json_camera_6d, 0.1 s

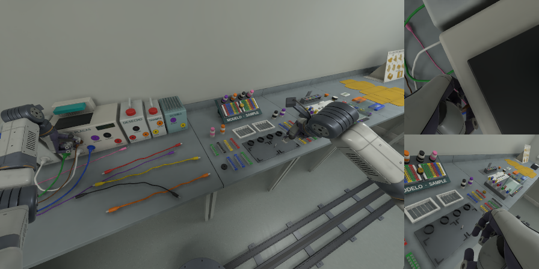R 342 13 554, -22 57 79, 67 -50 54, 13, tips 17 27 107, 18 67 107, 6 43 74, -10 40 66, -21 39 59. L -597 50 661, 53 24 81, 65 -73 -21, 0, tips 16 -40 105, 18 -60 108, 7 -45 62, -11 -43 55, -22 -42 51. Base. Head 0 43. Camera 581, 0 -73 -68
{"right": {"position": [0.342, 0.013, 0.554], "rotation": [-0.709, -0.651, 0.270, 0.671, -0.504, 0.544], "gripper": 0.013, "thumb": [0.017, 0.027, 0.107], "index": [0.018, 0.067, 0.107], "middle": [0.006, 0.043, 0.074], "ring": [-0.010, 0.040, 0.066], "little": [-0.021, 0.039, 0.059]}, "left": {"position": [-0.597, 0.050, 0.661], "rotation": [-0.544, -0.638, 0.545, 0.650, -0.731, -0.207], "gripper": 0.000, "thumb": [0.016, -0.040, 0.105], "index": [0.018, -0.060, 0.108], "middle": [0.007, -0.045, 0.062], "ring": [-0.011, -0.043, 0.055], "little": [-0.022, -0.042, 0.051]}, "base": [0.000, 0.000, 0.000], "head": [0.000, 0.750]}

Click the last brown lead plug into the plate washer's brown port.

{"right": {"position": [0.341, 0.012, 0.556], "rotation": [-0.709, -0.650, 0.273, 0.671, -0.503, 0.545], "gripper": 0.013, "thumb": [0.018, 0.027, 0.107], "index": [0.018, 0.067, 0.107], "middle": [0.006, 0.043, 0.074], "ring": [-0.010, 0.041, 0.066], "little": [-0.021, 0.039, 0.060]}, "left": {"position": [-0.599, 0.046, 0.667], "rotation": [-0.537, -0.651, 0.537, 0.693, -0.703, -0.159], "gripper": 0.000, "thumb": [0.023, -0.066, 0.082], "index": [0.026, -0.029, 0.083], "middle": [0.007, -0.044, 0.063], "ring": [-0.010, -0.043, 0.056], "little": [-0.021, -0.041, 0.051]}, "base": [0.000, 0.000, 0.000], "head": [0.000, 0.750]}
